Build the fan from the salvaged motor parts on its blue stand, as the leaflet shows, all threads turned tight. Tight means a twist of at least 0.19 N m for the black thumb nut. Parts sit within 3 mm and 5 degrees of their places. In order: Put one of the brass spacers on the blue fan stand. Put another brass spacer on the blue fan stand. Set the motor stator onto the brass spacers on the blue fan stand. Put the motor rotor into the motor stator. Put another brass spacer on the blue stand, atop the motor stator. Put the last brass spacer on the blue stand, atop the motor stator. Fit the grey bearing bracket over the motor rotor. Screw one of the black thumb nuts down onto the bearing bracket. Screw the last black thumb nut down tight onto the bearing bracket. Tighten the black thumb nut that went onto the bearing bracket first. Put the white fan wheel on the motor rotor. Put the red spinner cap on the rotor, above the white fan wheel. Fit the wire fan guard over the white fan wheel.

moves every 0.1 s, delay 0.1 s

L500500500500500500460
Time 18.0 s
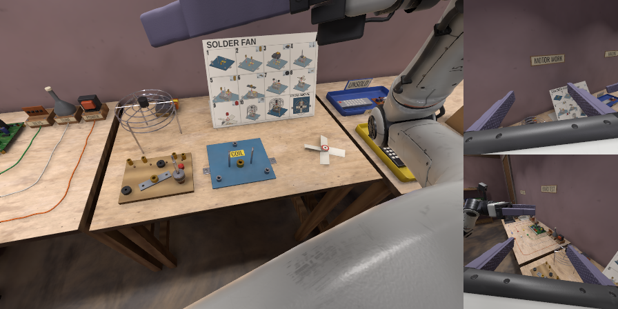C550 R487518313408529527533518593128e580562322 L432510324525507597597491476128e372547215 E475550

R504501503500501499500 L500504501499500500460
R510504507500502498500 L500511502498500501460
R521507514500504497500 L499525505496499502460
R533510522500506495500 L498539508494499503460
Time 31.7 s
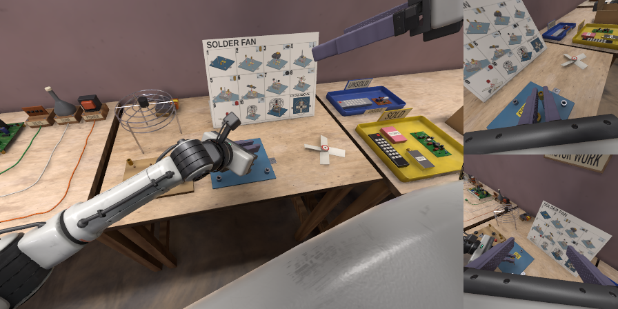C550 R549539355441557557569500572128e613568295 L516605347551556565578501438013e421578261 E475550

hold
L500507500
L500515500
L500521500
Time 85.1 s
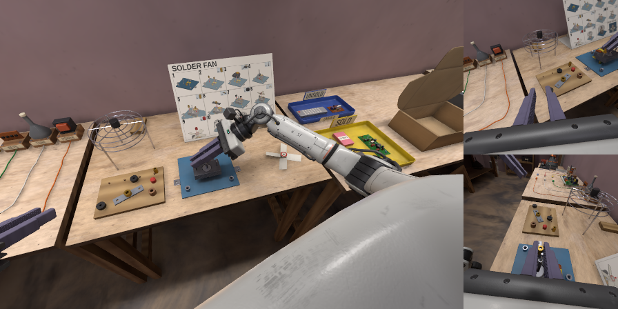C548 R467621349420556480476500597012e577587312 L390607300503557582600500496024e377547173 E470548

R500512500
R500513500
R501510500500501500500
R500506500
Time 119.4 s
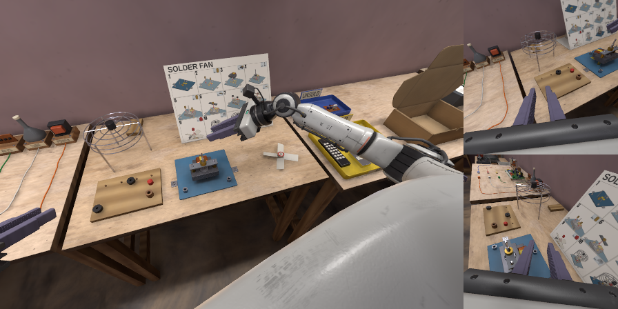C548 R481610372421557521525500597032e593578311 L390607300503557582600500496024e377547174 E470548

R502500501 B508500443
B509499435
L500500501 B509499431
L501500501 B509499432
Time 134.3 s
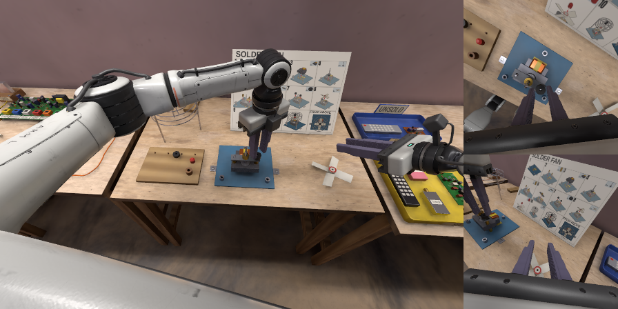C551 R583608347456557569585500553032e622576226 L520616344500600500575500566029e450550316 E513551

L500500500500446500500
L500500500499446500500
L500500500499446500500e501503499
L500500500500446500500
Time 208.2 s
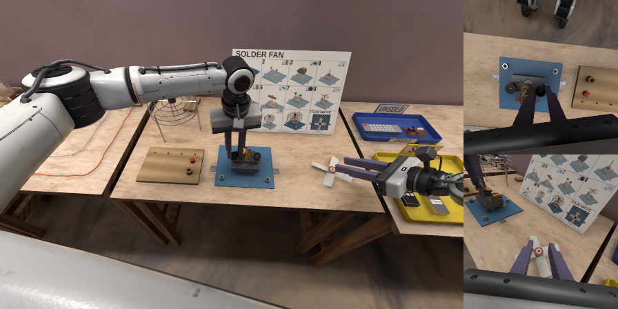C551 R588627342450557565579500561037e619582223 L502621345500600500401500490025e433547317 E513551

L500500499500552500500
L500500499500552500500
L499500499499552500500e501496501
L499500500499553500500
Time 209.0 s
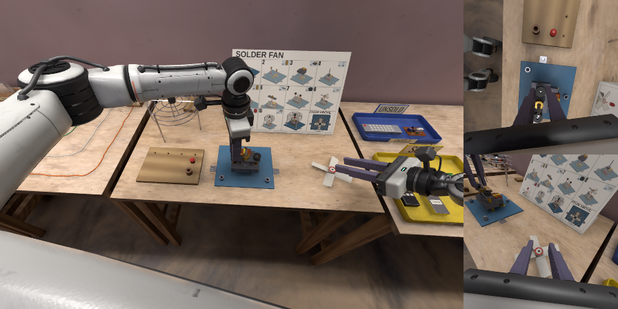C551 R588627342450557565579500561037e619582223 L502621345500600500489500599025e432546317 E513551

L499500500500551501500
L499500500500552500500
L499500500500549500500
L499500501500531501500
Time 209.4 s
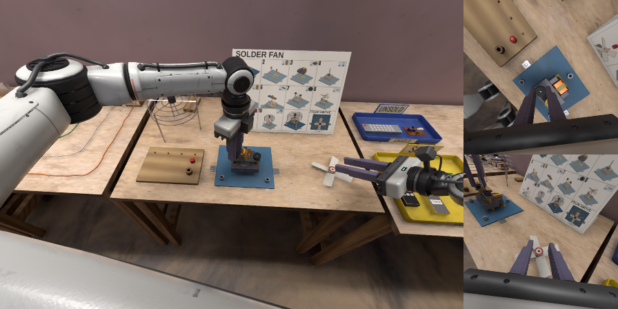C551 R588627342450557565579500561037e619582223 L502621345500600500567500574025e432545317 E513551

L499500501500512501500
hold
hold
L499500501500500500510
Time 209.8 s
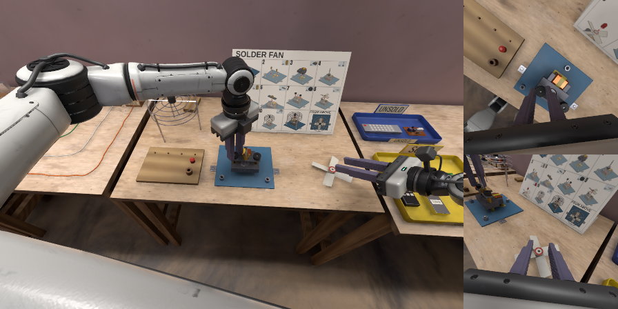C551 R588627342450557565579500561037e619582223 L502621345500600500574500567025e433545317 E513551

L499500501500500500505e501495501
Le502495501
hold
hold
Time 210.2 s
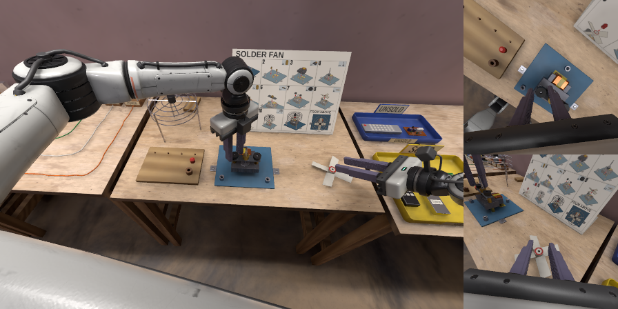C551 R588627342450557565579500561037e619582223 L501621345500600500575500567035e432544317 E513551

hold
L501499500500497500500
L500499500500481500500
L500500500500464500500
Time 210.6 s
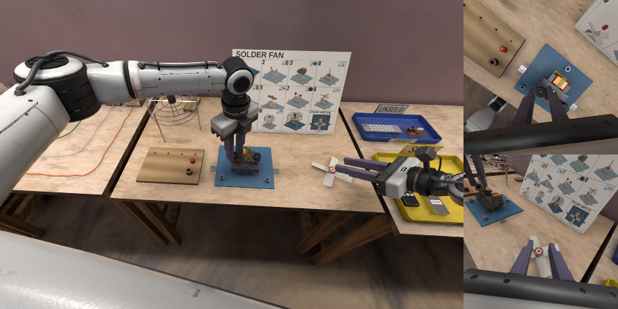C551 R588627342450557565579500561037e619582223 L502621345500600500571500571030e433544317 E513551

L500501500500457500500
L500500500500456500500
L500500499500455500500e500500500
L500500499500458500500
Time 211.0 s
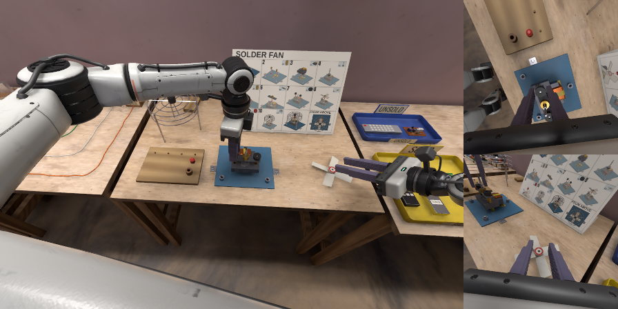C551 R588627342450557565579500561037e619582223 L502621345500600500515500599030e433545317 E513551

L500500500500474500500
hold
hold
L500500500500500500486
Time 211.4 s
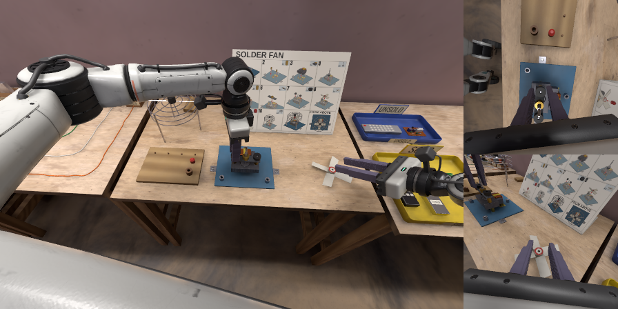C551 R588627342450557565579500561037e619582223 L502621345500600500483500598030e432545317 E513551

hold
hold
hold
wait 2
L500500500500502500492
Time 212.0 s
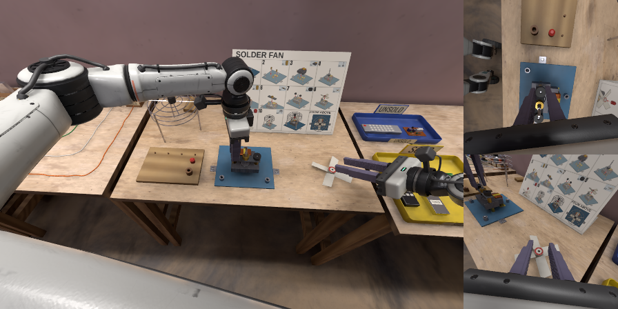C551 R588627342450557565579500561037e619582223 L502621345500600500483500598023e432545317 E513551

L500500500500513500500
L500500500500523500500
L500500500500518500500
hold
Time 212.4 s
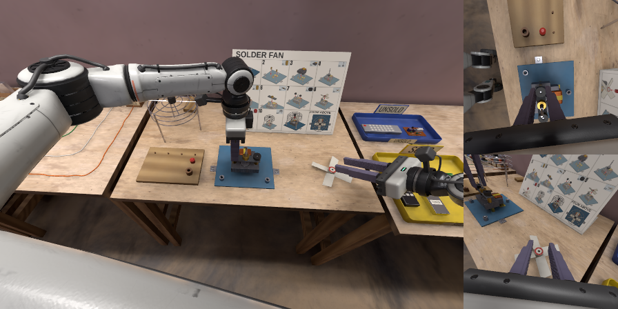C551 R588627342450557565579500561037e619582223 L502621345500600500503500600024e432545317 E513551

hold
L500500500500523500500
L500500500500544500500e502497501
L500500500500552500500
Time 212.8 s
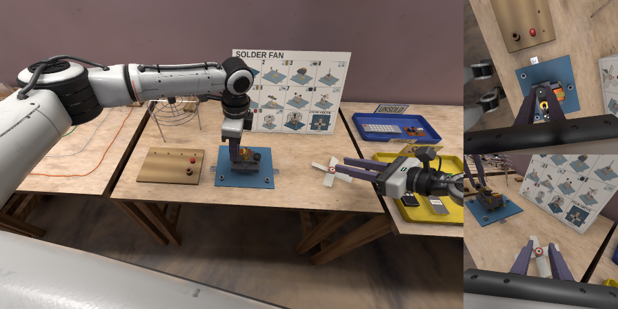C551 R588627342450557565579500561037e619582223 L502621345500600500535500594024e433545317 E513551

L500500500500550500500
L500500500500532500500
L500500500500513500500
hold
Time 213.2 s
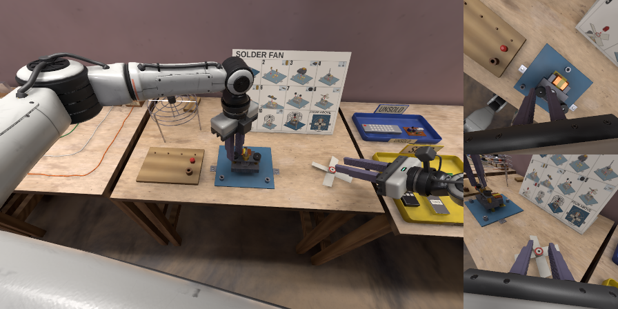C551 R588627342450557565579500561037e619582223 L501621345500600500573500568025e433545317 E513551

hold
L500500500500501500510
L500500500500501500508
hold
hold
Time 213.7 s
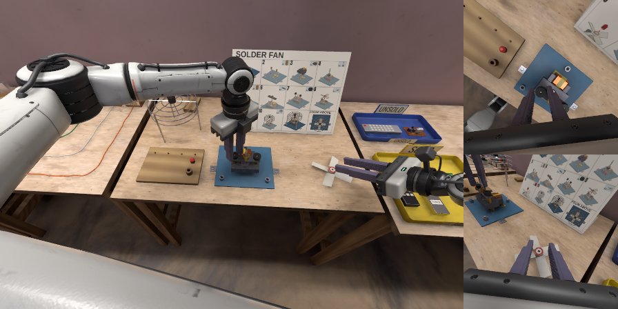C551 R588627342450557565579500561037e619582223 L501621345500600500574500567035e433545317 E513551

L500498500
L500490500
L500482500500497500500e499489501
L500480500500491500500e499488501
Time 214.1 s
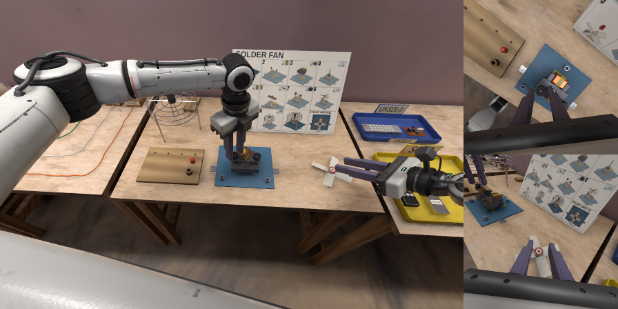C551 R588627342450557565579500561037e619582223 L502618345500600500574500567033e433544317 E513551

L500482500500485500500e500489501
L500483500500482500500
L500484500500481500500
L502485500500481500500
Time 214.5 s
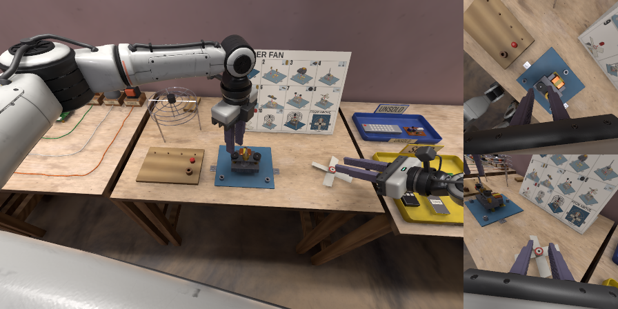C551 R588627342450557565579500561037e619582223 L502610345500600500557500582033e432539317 E513551

L504488500500481500500
L509492500500482500500
L512495499500482500500
L515497499500482500500
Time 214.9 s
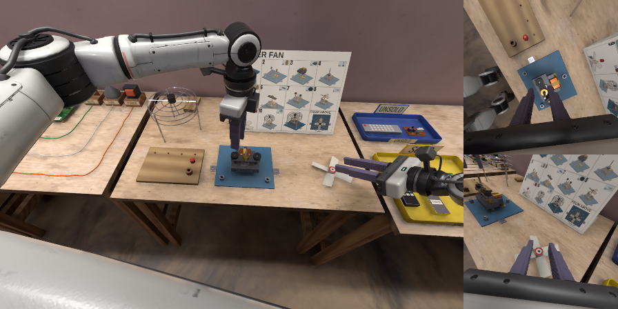C551 R588627342450557565579500561037e619582223 L505605345500600500528500596033e435537318 E513551

L516499499500482500500
L517500499500482500500
L517501499500482500500
L516501500500481500500e518497500
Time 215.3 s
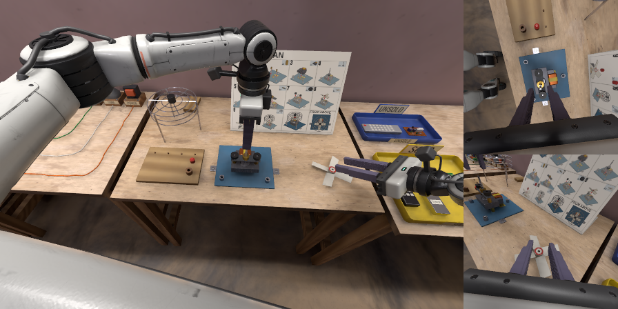C551 R588627342450557565579500561037e619582223 L511605345500600500504500600033e440537318 E513551

L516501500500481500500
L514502499501482500500
L511505499500482500500
L507509500500482500500
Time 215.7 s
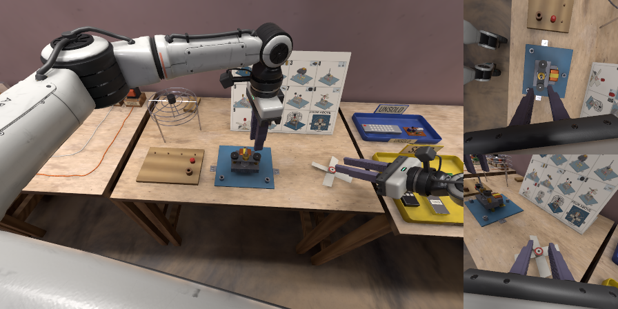C551 R588627342450557565579500561037e619582223 L518606345499600500476500597033e447537317 E513551

L505513500500482500500
L502515499500482500500
L501516500501482500500
L500517500501482500500
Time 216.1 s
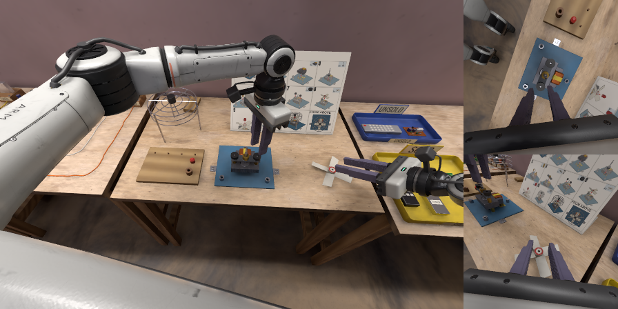C551 R588627342450557565579500561037e619582223 L520612345499600500447500585033e450541317 E513551

L500517500500484500500
L500517500500490499500
L500517500e500505500
L499511500500500500500
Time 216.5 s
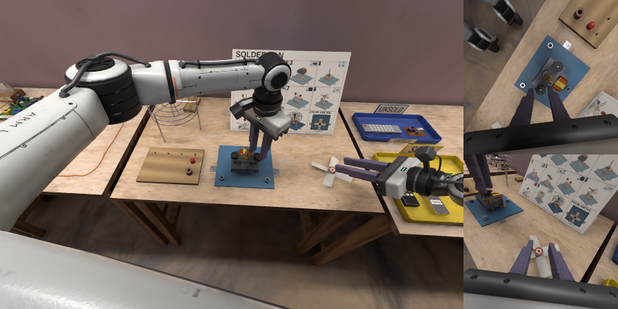C551 R588627342450557565579500561037e619582223 L519620344500600500434500575033e450544317 E513551

hold
hold
L500499500500500500483
hold
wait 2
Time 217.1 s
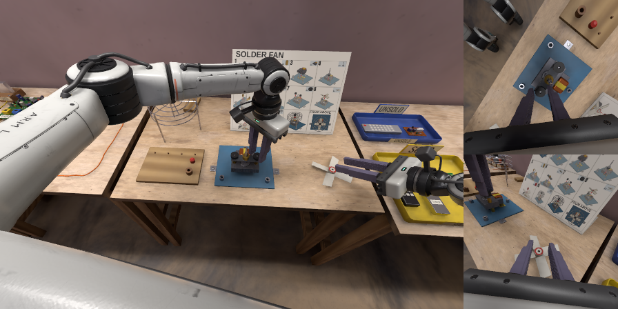C551 R588627342450557565579500561037e619582223 L519621344500600500434500575033e450544317 E513551

hold
hold
L500500501500504500500
L500500501500522500500
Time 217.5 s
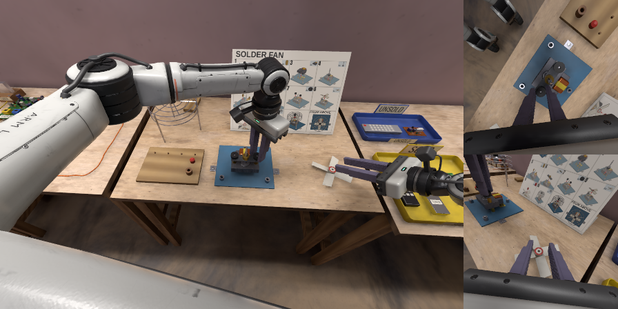C551 R588627342450557565579500561037e619582223 L520621344500600500436500577025e450544317 E513551

L500500501500540500500
L500500501500549500500
L500500501500548500500e500497500
L500500501500531500500
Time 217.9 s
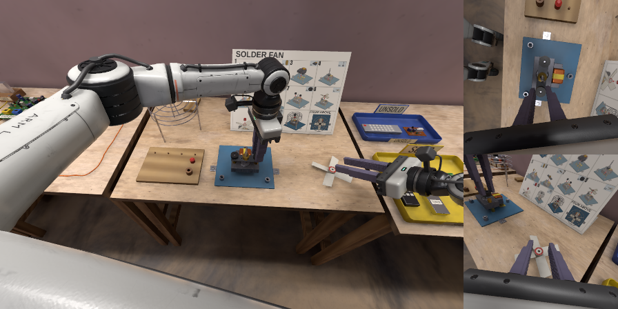C551 R588627342450557565579500561037e619582223 L520621344500600500487500599025e451545317 E513551

hold
hold
hold
L500500501500522500500
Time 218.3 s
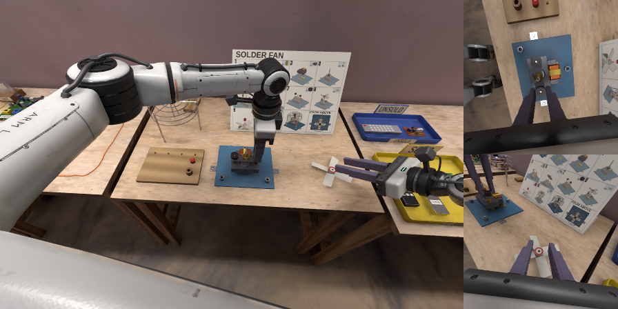C551 R588627342450557565579500561037e619582223 L520621344500600500505500600025e451544317 E513551

L500500501500544500500
L500500501500553500500
L500500501500550500500e499498500
L500500501500532500500
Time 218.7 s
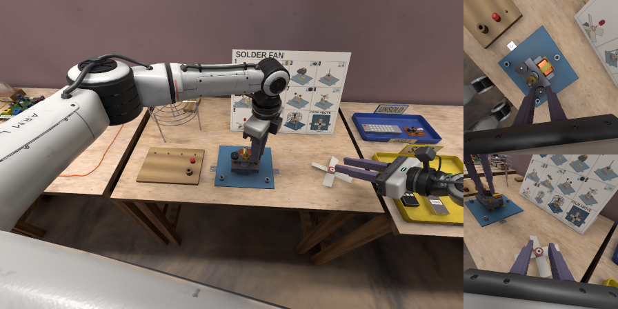C551 R588627342450557565579500561037e619582223 L519621345500600500567500574025e451544317 E513551

hold
hold
hold
L500500500500500500506
hold
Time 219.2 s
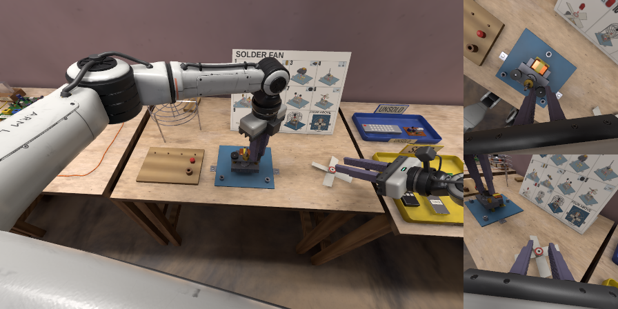C551 R588627342450557565579500561037e619582223 L519621345499600500575501567024e451544317 E513551

hold
hold
L500500500500488500500
L500500500500467500500
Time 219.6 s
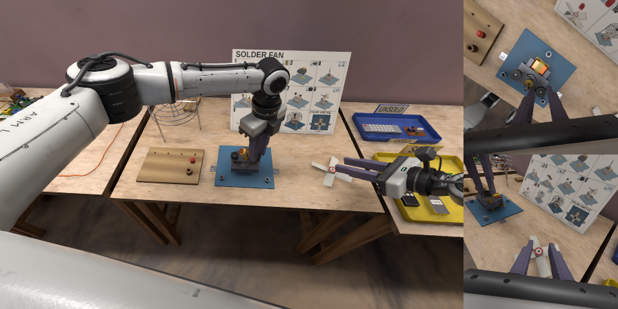C551 R588627342450557565579500561037e619582223 L519621345500600500570500572030e451544317 E513551

L500500500500453500500e500500500
L500500500501449500500
L500500500501460500500
L500501499500480500500
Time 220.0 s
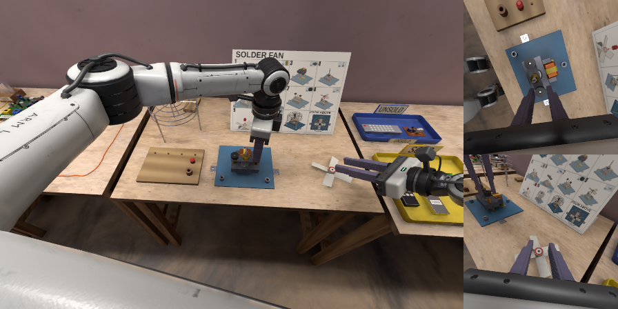C551 R588627342450557565579500561037e619582223 L520621345500600500515500599030e451544317 E513551

hold
L500500500
L500500500500501500486
hold
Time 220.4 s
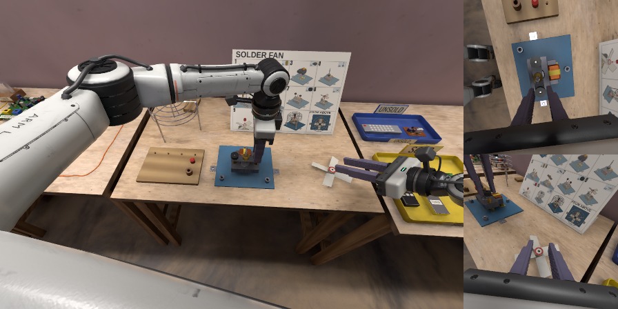C551 R588627342450557565579500561037e619582223 L519621345500600500505500600030e450545316 E513551

hold
hold
hold
hold
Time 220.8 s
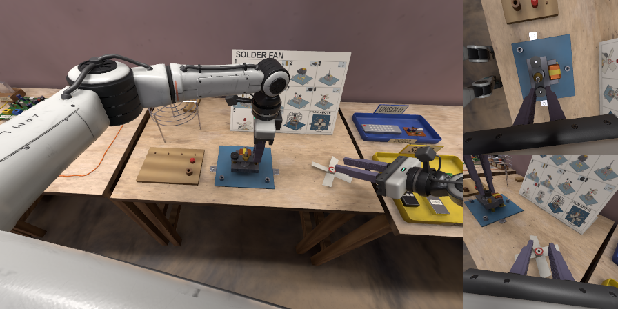C551 R588627342450557565579500561037e619582223 L519621344500600500506500600024e450545317 E513551

hold
L500500501500500500492
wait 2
L500500501500521500500
L500500501500543500500e499497500
L500500501500553500500
L500500501500550500500
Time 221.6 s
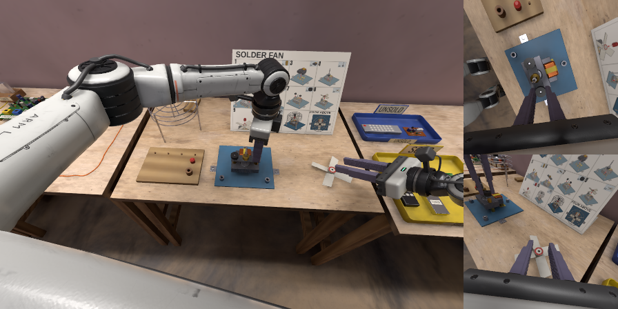C551 R588627342450557565579500561037e619582223 L519621344500600500544500590024e451545317 E513551

L500500500500532500500
L500500500500513500500
hold
hold
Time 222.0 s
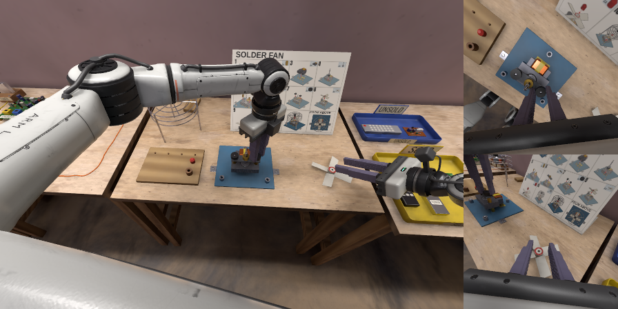C551 R588627342450557565579500561037e619582223 L519621345500600500574501567025e451545316 E513551

L500500500501501500510
L500500500500501500505
hold
hold
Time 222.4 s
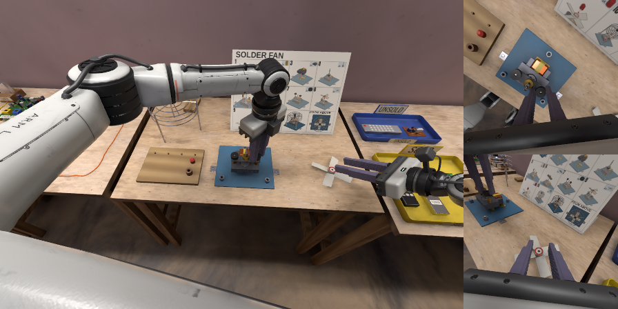C551 R588627342450557565579500561037e619582223 L519621345499600500574501567025e451545316 E513551

L500500500500497500500
L500500500501478500500e501497501
L500500500501459500500
L500499500500450500500
